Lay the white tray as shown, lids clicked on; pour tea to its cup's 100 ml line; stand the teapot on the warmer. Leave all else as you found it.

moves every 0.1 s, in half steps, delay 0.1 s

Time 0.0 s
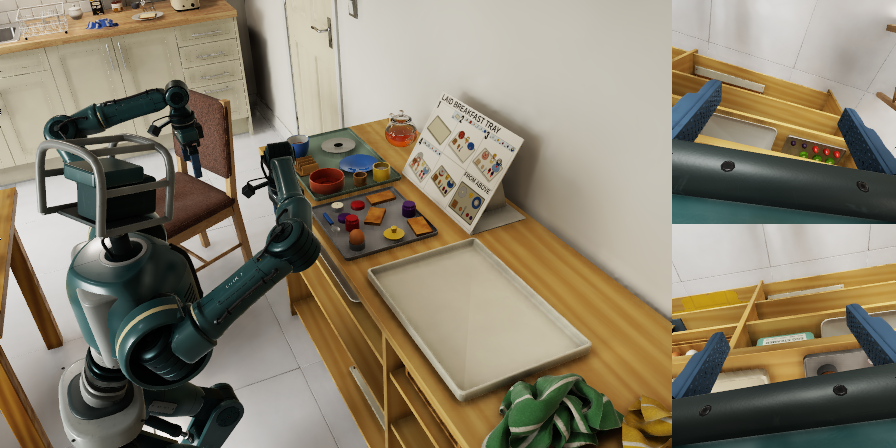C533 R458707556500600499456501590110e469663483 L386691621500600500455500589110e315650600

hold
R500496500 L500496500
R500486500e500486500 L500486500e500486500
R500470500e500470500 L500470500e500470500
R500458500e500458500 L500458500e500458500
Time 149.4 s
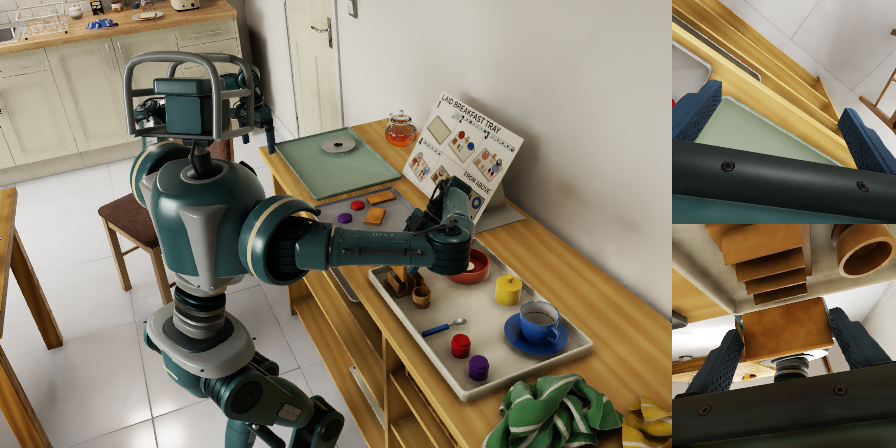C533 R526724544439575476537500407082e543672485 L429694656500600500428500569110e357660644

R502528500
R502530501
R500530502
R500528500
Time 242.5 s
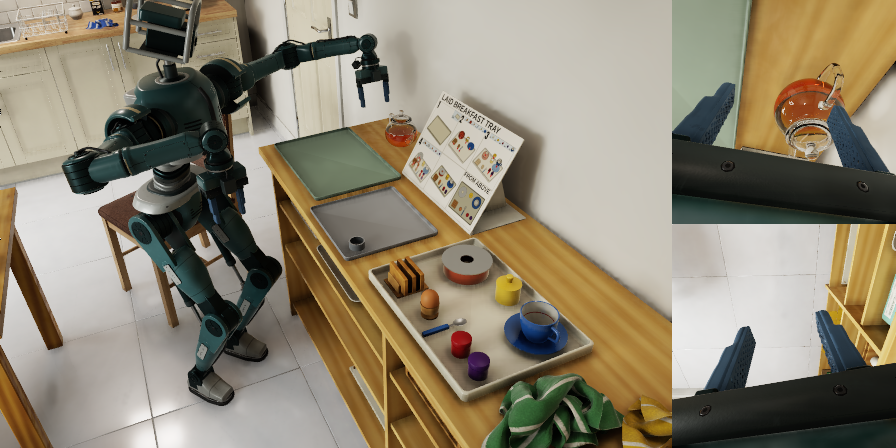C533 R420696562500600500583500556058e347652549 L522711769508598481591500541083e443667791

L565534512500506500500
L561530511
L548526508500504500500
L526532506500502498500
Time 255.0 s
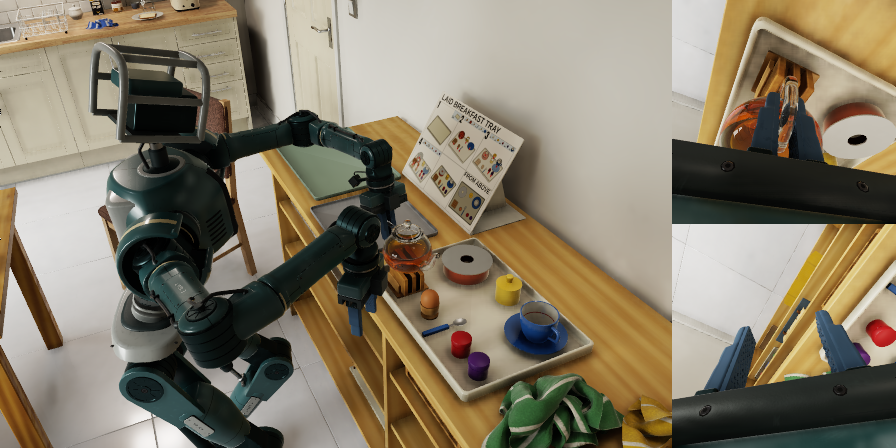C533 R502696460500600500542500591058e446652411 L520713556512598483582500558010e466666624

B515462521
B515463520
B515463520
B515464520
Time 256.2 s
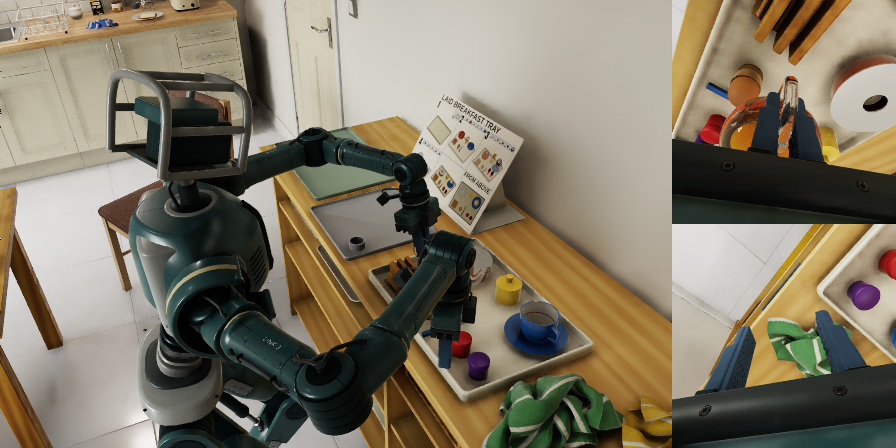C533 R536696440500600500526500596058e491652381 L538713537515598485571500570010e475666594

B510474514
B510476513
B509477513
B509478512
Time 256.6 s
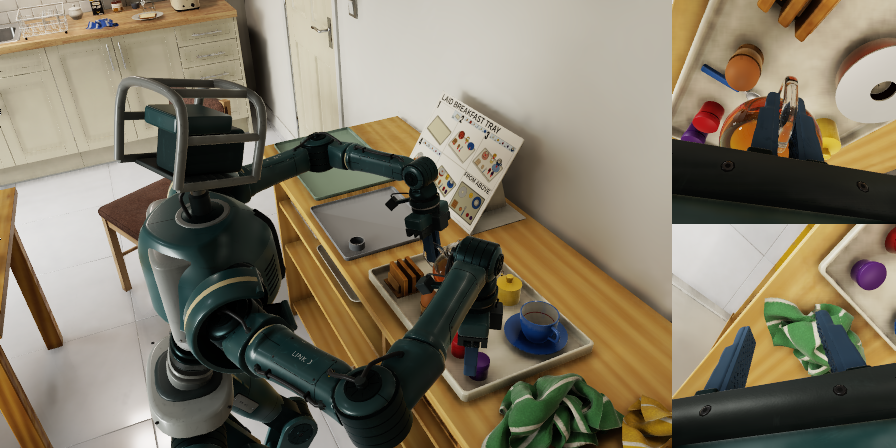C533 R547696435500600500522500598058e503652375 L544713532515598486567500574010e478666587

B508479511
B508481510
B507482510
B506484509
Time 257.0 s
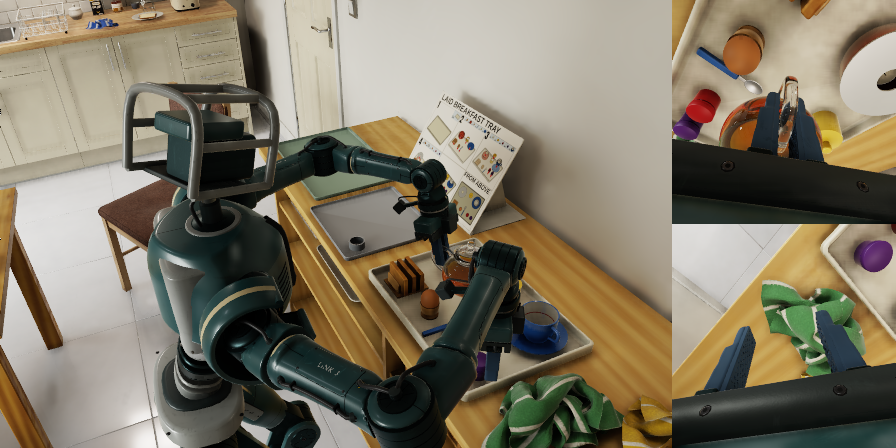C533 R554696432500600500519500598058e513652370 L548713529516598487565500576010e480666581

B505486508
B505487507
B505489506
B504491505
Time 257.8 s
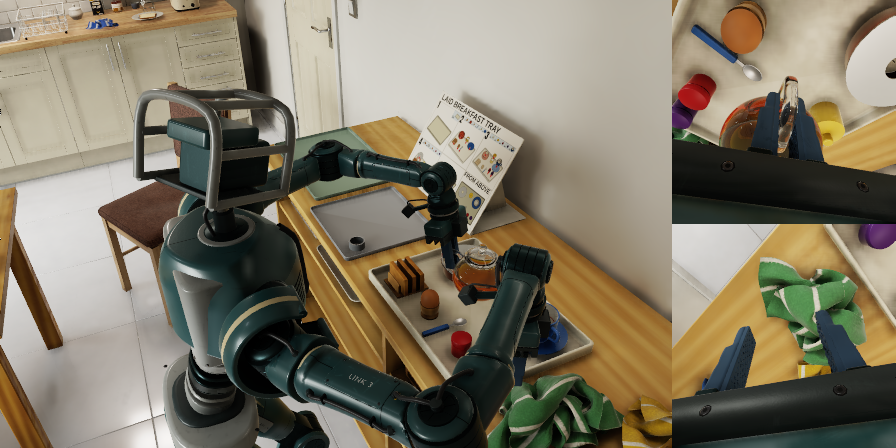C533 R563696429500600500515500599058e524652366 L554713525516598487562500578010e483666575

hold
hold
hold
hold
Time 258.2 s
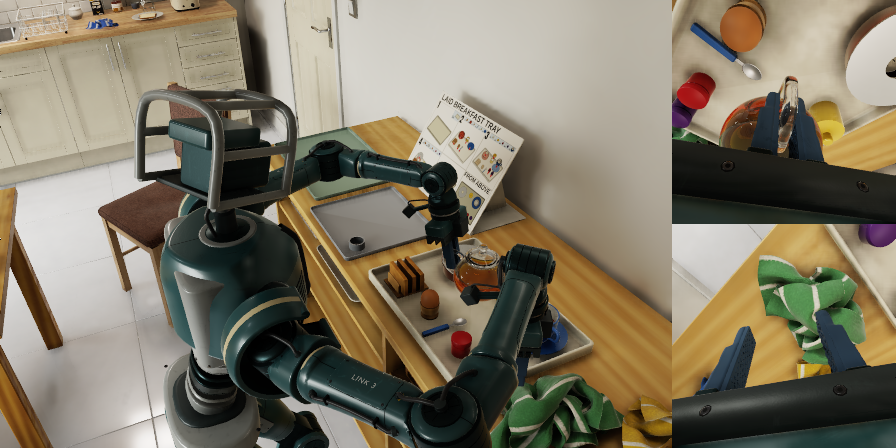C533 R564696428500600500514500599058e525652366 L554713525516598487562500579010e483666575

hold
R508498531503486495526 L504512501
R519498565506472490500 L510526499
R529504598507460486500 L513532501500500498500
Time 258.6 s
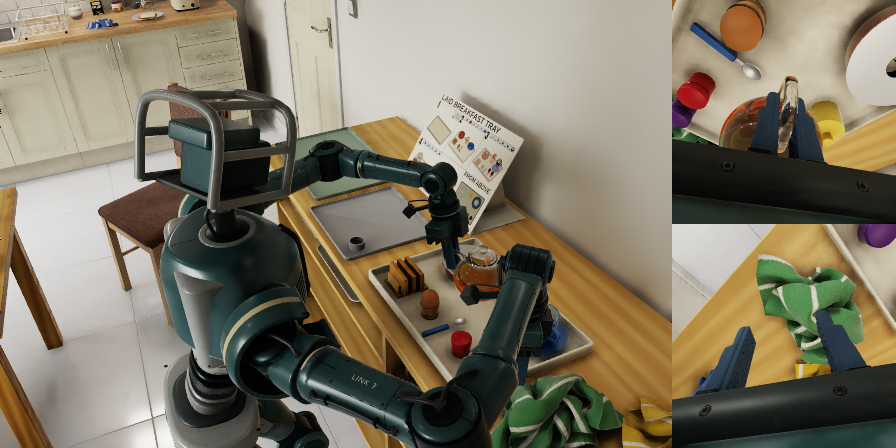C533 R564696429500600500513500599058e526651367 L554713525516598487562500579010e484667575

R536510617508452482500 L513520501500500500500
R536518625509448479500e547492579 L506508500503500503500
R536524625507448478500e541492578 L500494502506500507500
R536532623505450478500 L498486500506500507500
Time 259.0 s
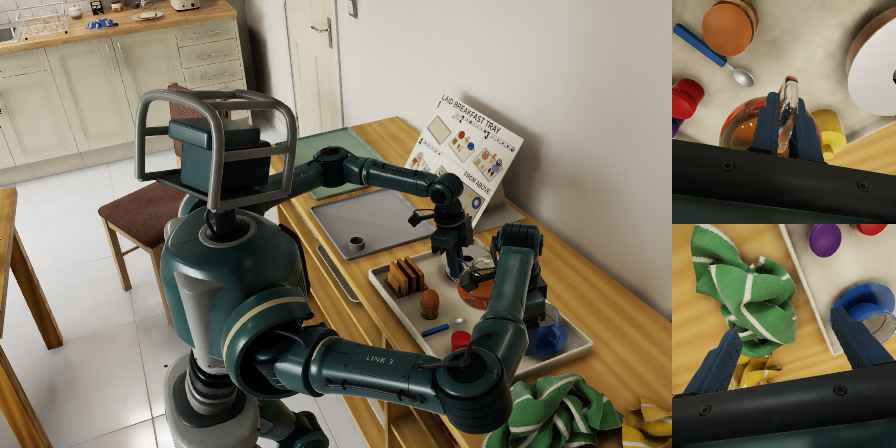C533 R572698454512599508477495597084e535649381 L556720525514599489562500579010e486669572

R534536617505454478500 L498484500504500507500
R529532596503462481500 L500486500
R520526569502470483500 L500490500500500498500
R511514536501484489500
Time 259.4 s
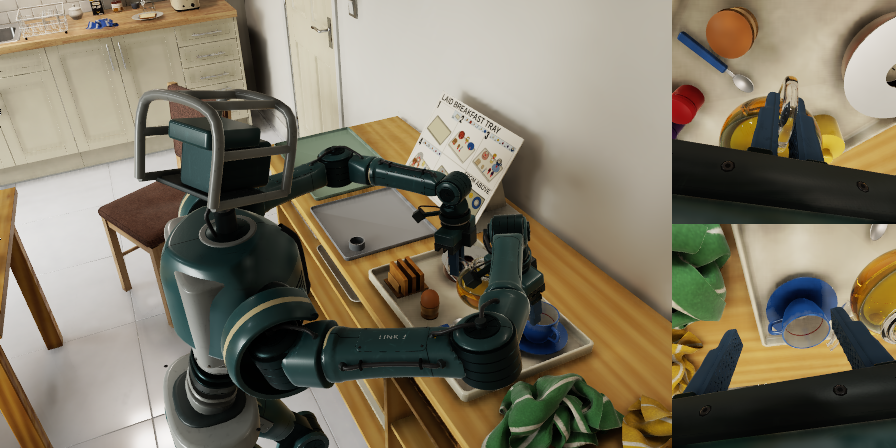C533 R579705478522596516446498584084e542650398 L556718526507600494562501579010e489667569

R503504512501494496500
hold
hold
hold
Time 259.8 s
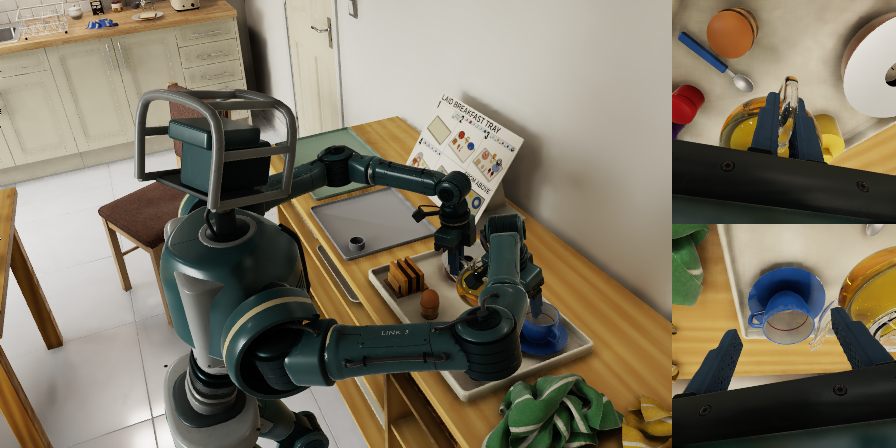C533 R580707482525595518440500580084e543651401 L556718526507600494562500579010e488667569

hold
R500498498
L502496500
hold
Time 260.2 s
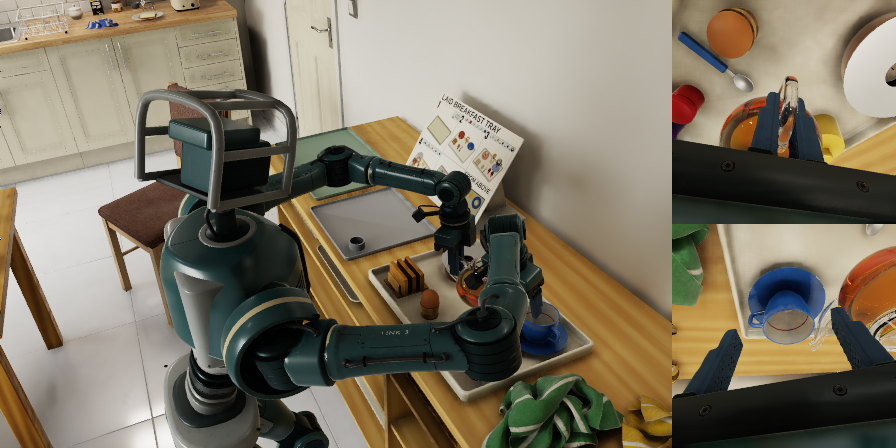C533 R580707482525595518440500580084e543651401 L556718526507600494562500579010e488667569

hold
hold
L501486496503500503500
L503478495509500510500
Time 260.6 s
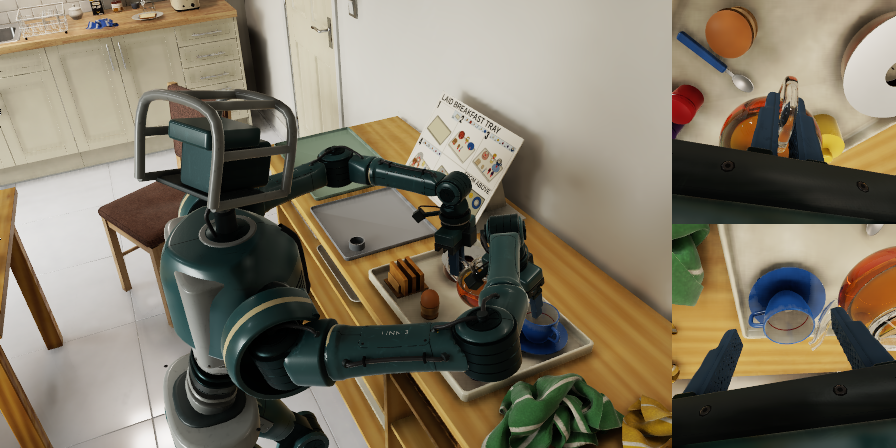C533 R580707482525595518440500580084e543651401 L556719526507600494562500579010e489667569

L505474495509500512500
L503476497509500510500
hold
hold
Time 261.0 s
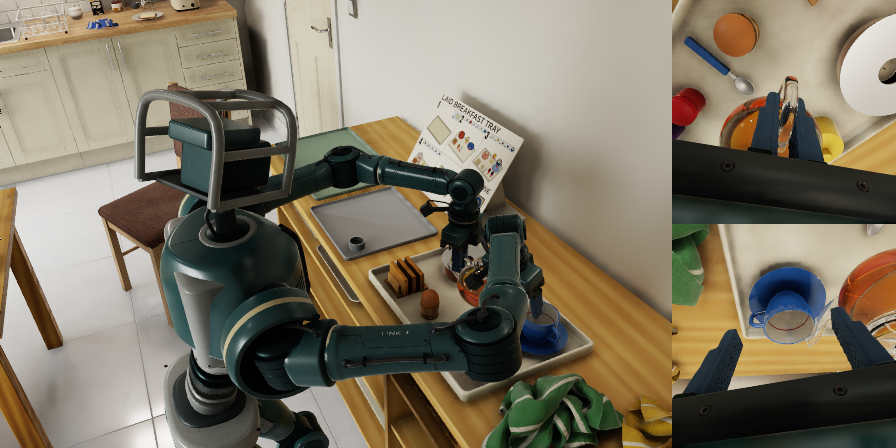C533 R580707482525595518440500580084e543651401 L557715525497600502562500579010e493664561

L500494500
hold
hold
hold
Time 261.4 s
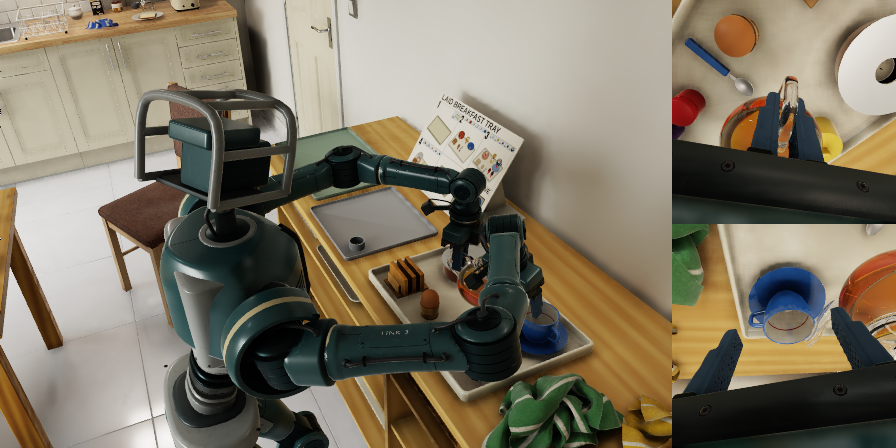C533 R580707482525595518440500580084e543651401 L557714525496600503562500579010e494663561

L500492498500500500500
L500488498503500503500
L501486498503502503500
L502488500500502502500
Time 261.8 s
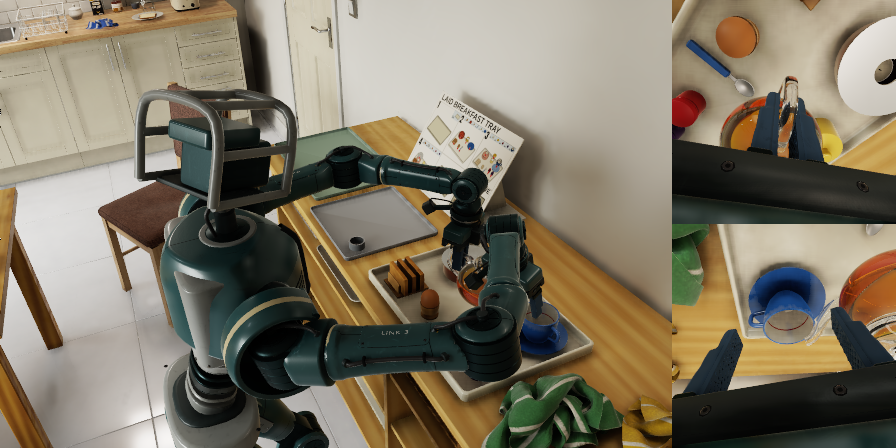C533 R580707482525595518440500580084e543651401 L557714525494600505562500579010e494663559

L501492498500500500500
hold
hold
L500494500
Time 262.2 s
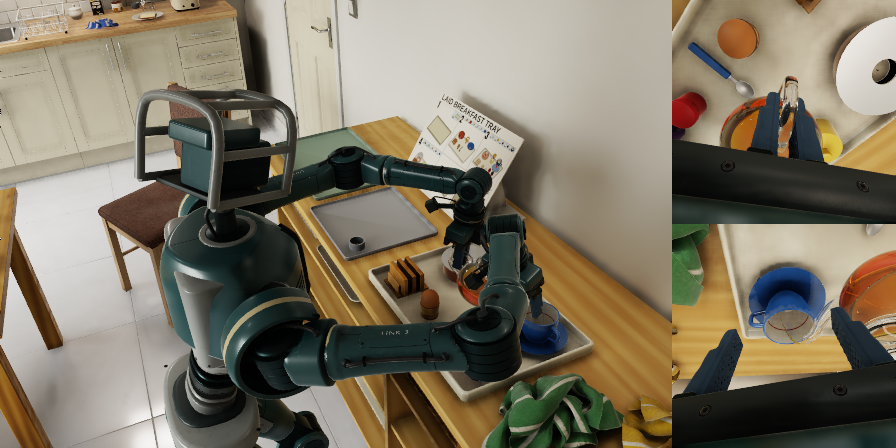C533 R580707482525595518440500580084e543651401 L557713525492599507562500579010e495662557

hold
hold
hold
L501492498500500500500
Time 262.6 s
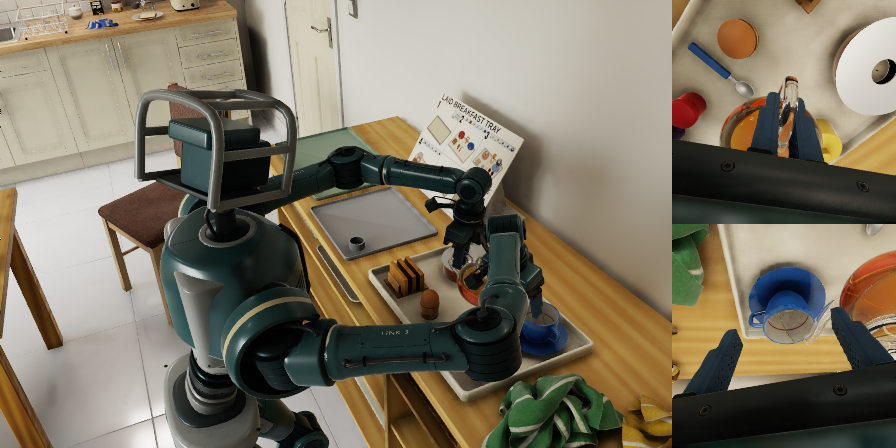C533 R580707482525595518440500580084e543651401 L557713525492599507562500579010e495662557

L501488498500500502500
L501486498503500503500
L501486498503500503500
hold
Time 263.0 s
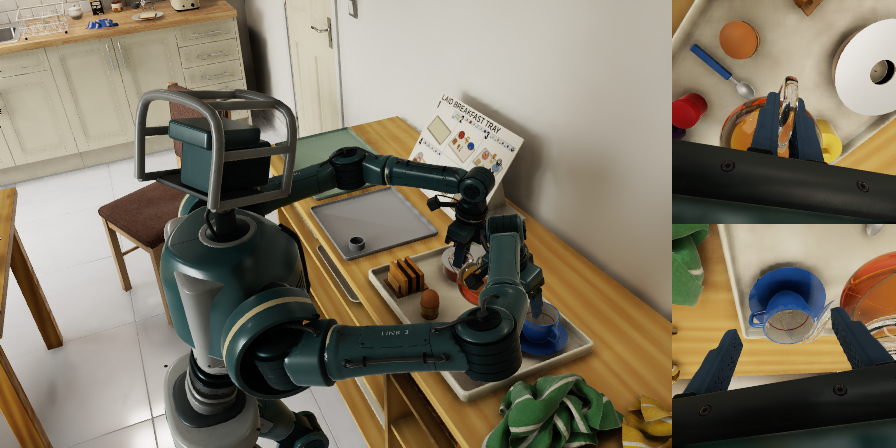C533 R580707482525595518440500580084e543651401 L557712525489599509562500579010e496661555

L501492498
hold
hold
L500494500
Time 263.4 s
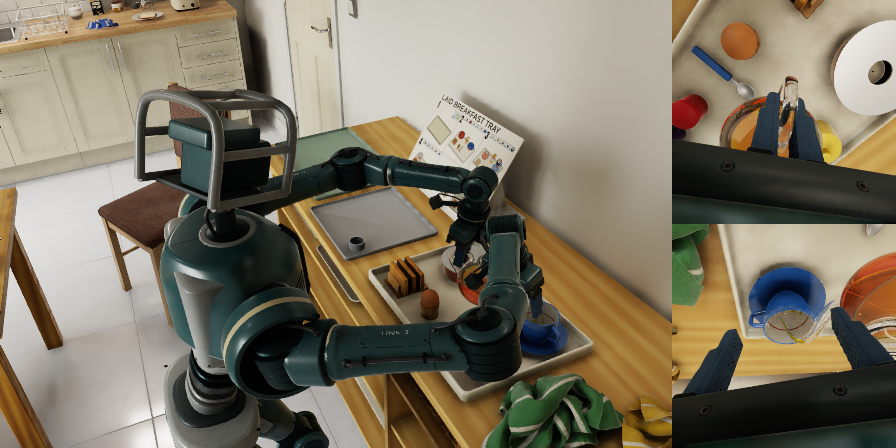C533 R580707482525595518440500580084e543651401 L557711525487599510562500579010e497661553

hold
L500492500500500498500
L501488498500500502500
L503484497503500503500
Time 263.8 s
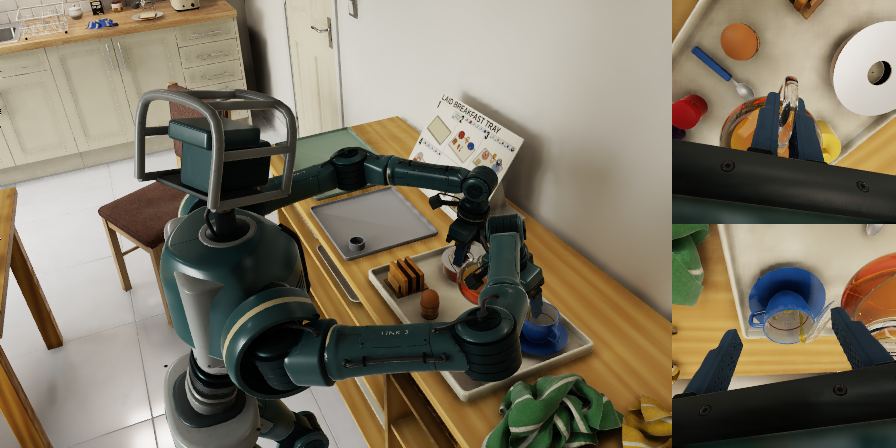C533 R580707482525595518440500580084e543651401 L557711525487599510562500579010e497661553

L503484497503500503500
L501486498
hold
hold
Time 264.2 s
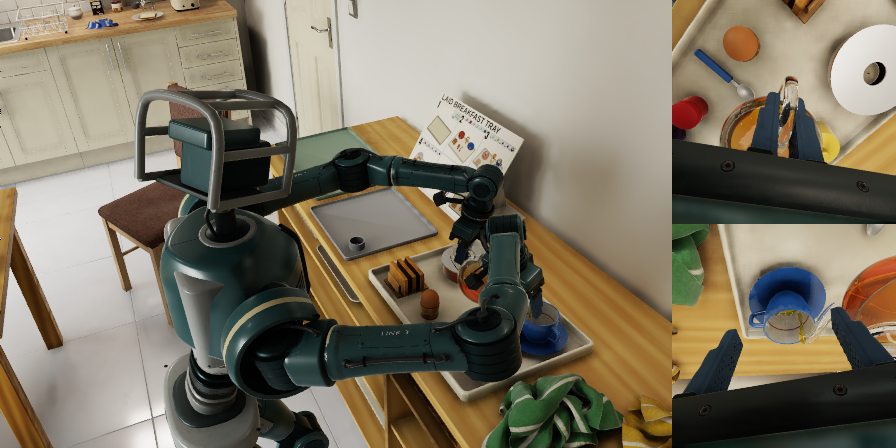C533 R580707482525595518440500580084e543651401 L558708524484598513562500579010e498660550

L502496500500500498500
hold
hold
hold
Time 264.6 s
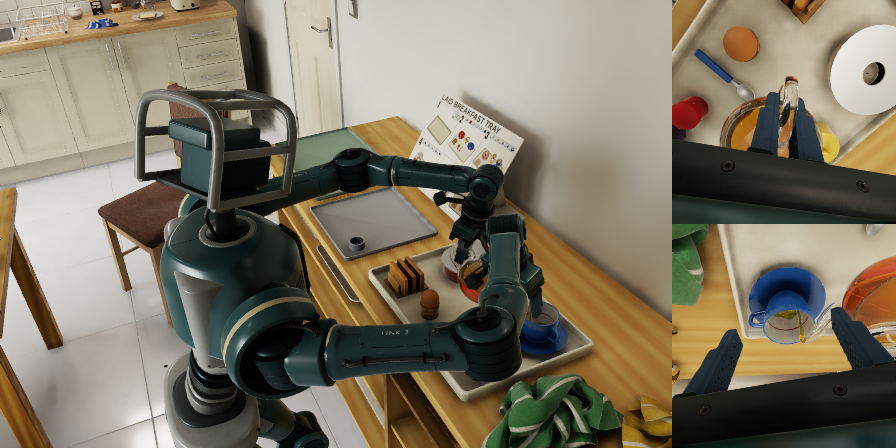C533 R580707482525595518440500580084e543651401 L558708524483598513562500579010e499660549

hold
hold
hold
hold
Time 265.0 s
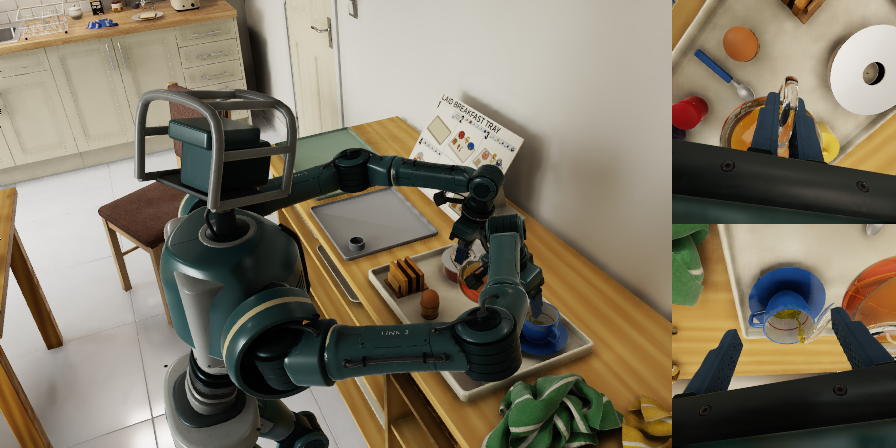C533 R580707482525595518440500580084e543651401 L558708524483598513562500579010e499660549

hold
hold
hold
hold
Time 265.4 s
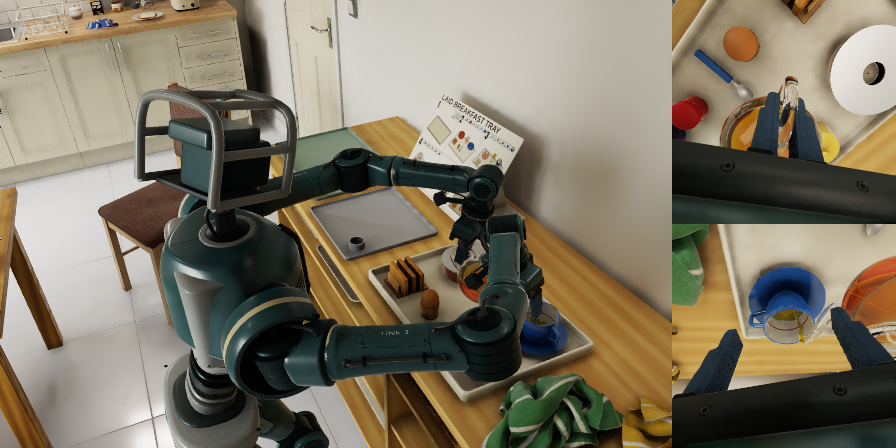C533 R580707482525595518440500580084e543651401 L558708524483598513562500579010e499660549

hold
hold
hold
hold
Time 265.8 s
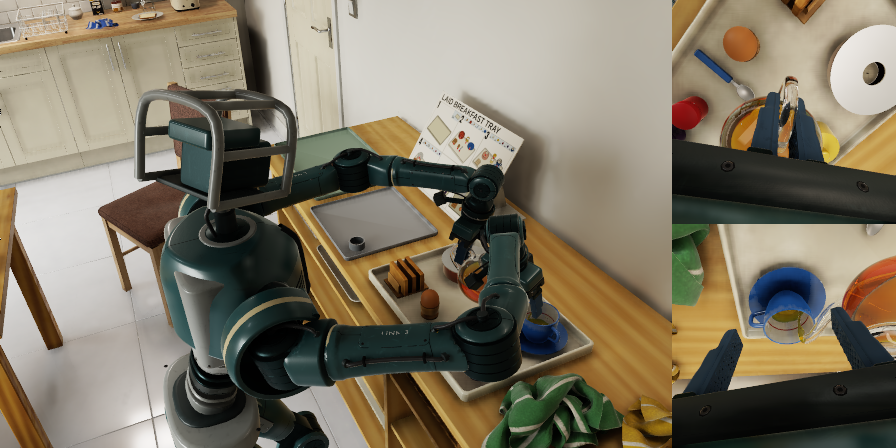C533 R580707482525595518440500580084e543651401 L558708524483598513562500579010e499660549

hold
hold
hold
hold
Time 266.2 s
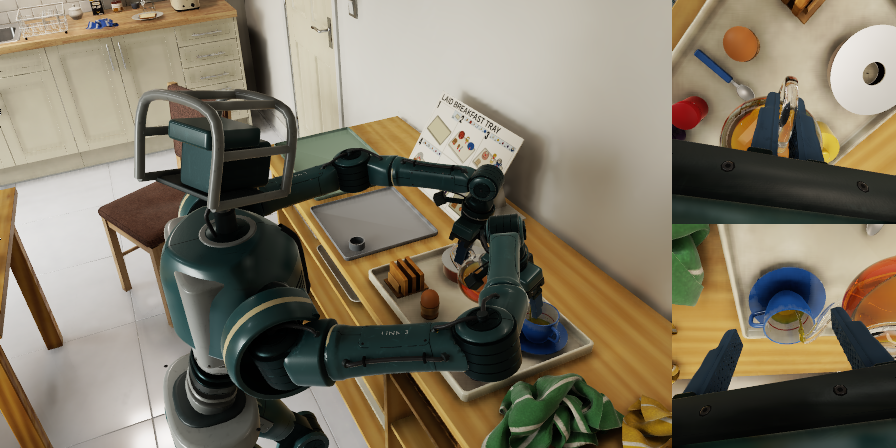C533 R580707482525595518440500580084e543651401 L558708524483598513562500579010e499660549

hold
hold
hold
hold
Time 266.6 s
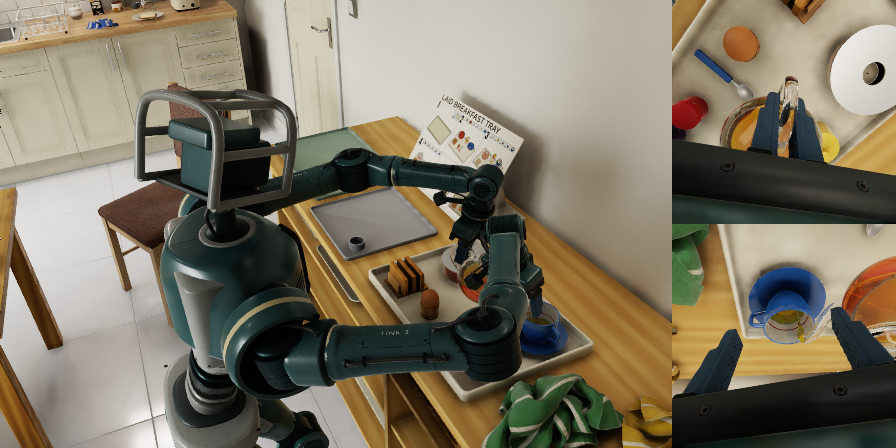C533 R580707482525595518440500580084e543651401 L558708524483598513562500579010e499660549

hold
hold
hold
hold
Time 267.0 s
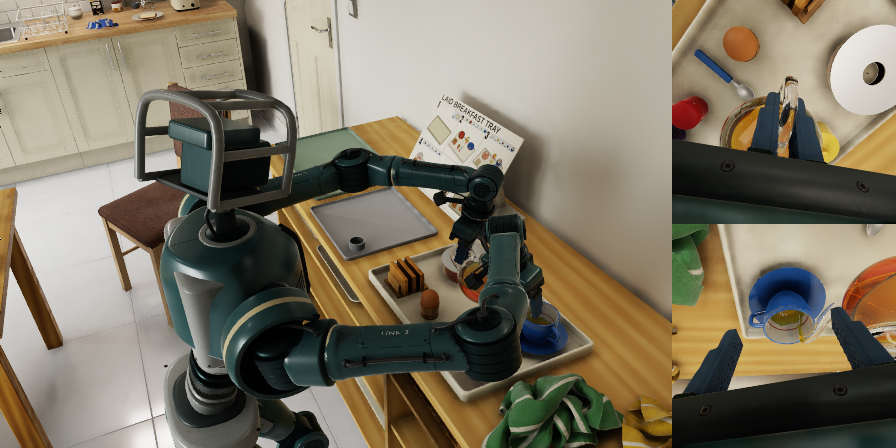C533 R580707482525595518440500580084e543651401 L558708524483598513562500579010e499660549

hold
hold
hold
hold
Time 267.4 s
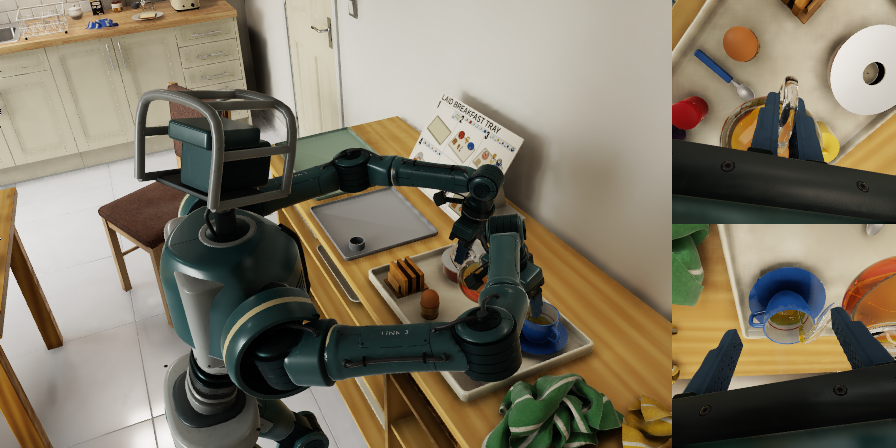C533 R580707482525595518440500580084e543651401 L558708524483598513562500579010e499660549

L500496498
hold
hold
L500494500
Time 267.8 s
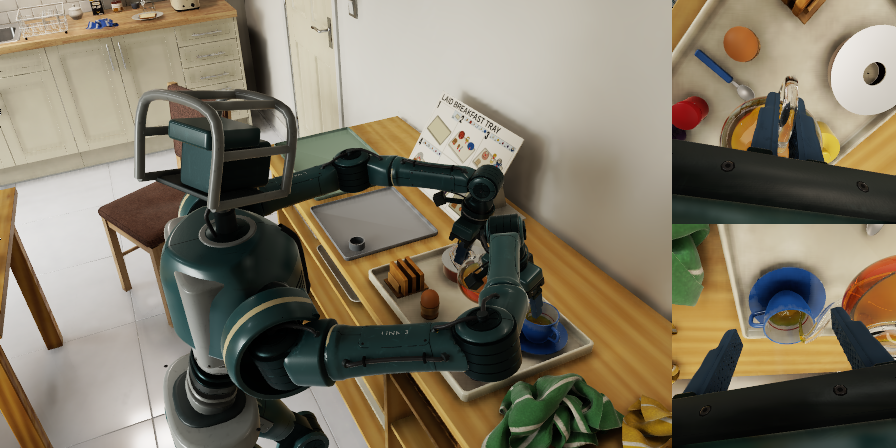C533 R580707482525595518440500580084e543651401 L558708524484598513562500579010e499660549

hold
hold
hold
hold
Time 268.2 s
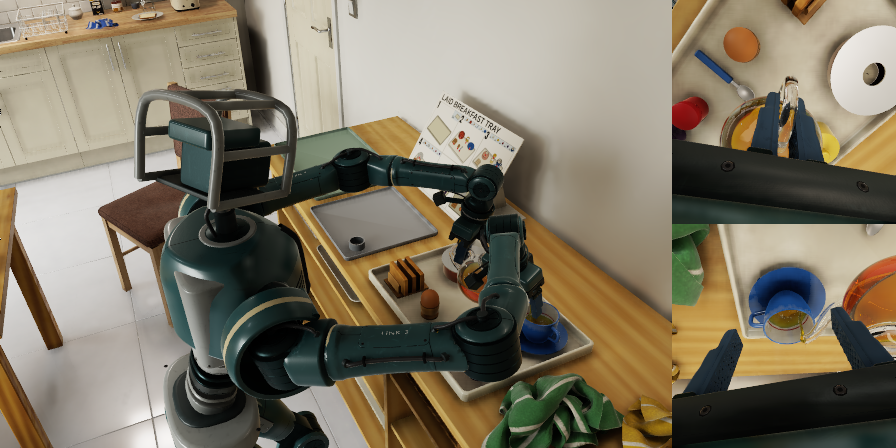C533 R580707482525595518440500580084e543651401 L557708524483598513562500579010e498660549

hold
hold
hold
hold
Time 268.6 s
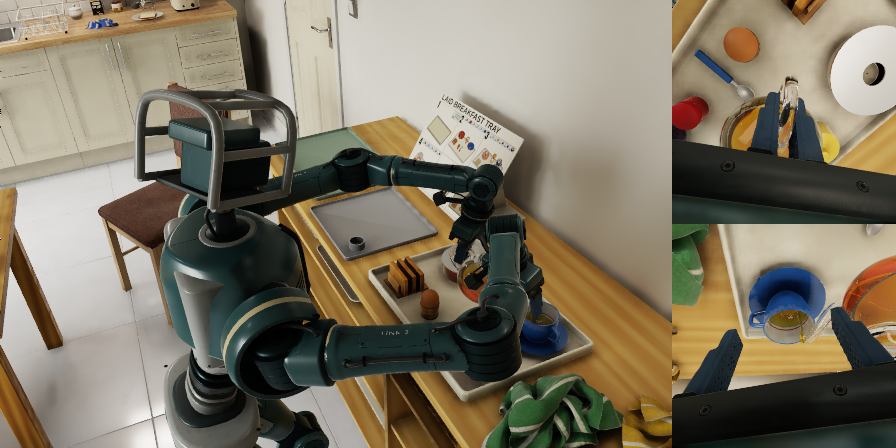C533 R580707482525595518440500580084e543651401 L557708524484598513562500579010e498660549

L501496498
hold
hold
hold
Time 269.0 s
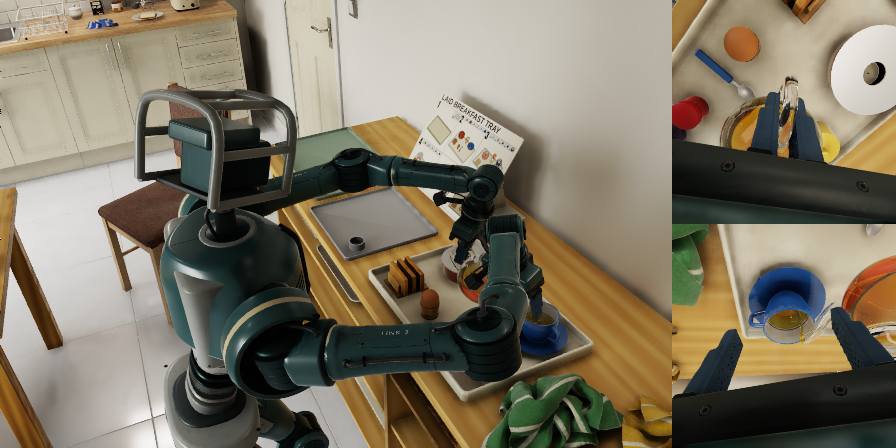C533 R580707482525595518440500580084e543651401 L558708524484598513562500579010e499660549

hold
hold
hold
hold
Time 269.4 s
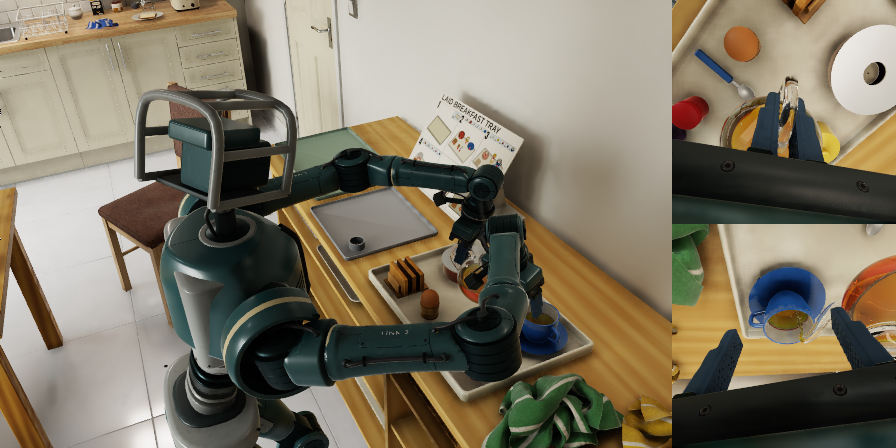C533 R580707482525595518440500580084e543651401 L558708524484598513562500579010e499660549

hold
L502496500498500499500
hold
hold
